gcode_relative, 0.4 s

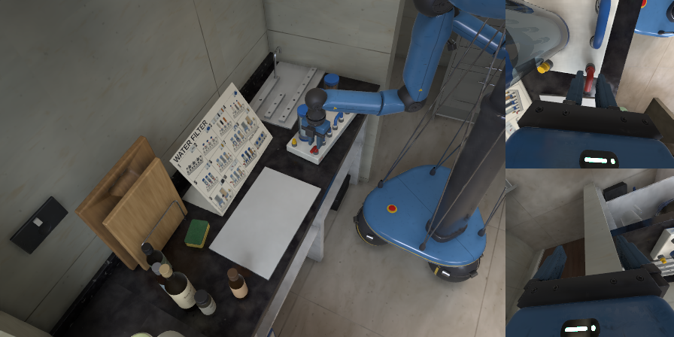R 355 -82 912, 27 13 -95, -43 90 0, 94. L 213 501 868, 1 1 -100, -89 -45 -1, 25. Base. Camera -616 1003 1988, 59 -17 -79, -43 -89 -13

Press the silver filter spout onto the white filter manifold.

T2 G91 G1 X17.4 Y24.6 Z39.9 A0.6 B0.5 C-10.5 S30.1
